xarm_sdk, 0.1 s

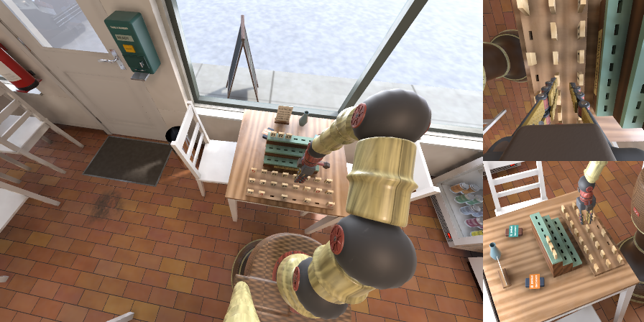R 508 -36 869, -1 0 -100, 100 1 -1, 26. Base. Camera 44 203 1757, 50 9 -86, 18 -98 0
arm.set_servo_cartesian([507.8, -35.6, 869.0, -179.4, -0.1, 90.4])
arm.set_gripper_position(168)
base.move(0.0, 0.0, 0.0)

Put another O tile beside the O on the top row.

arm.set_servo_cartesian([491.6, -40.7, 838.9, -179.3, 0.0, 90.4])
base.move(-0.1, -0.1, 0.0)
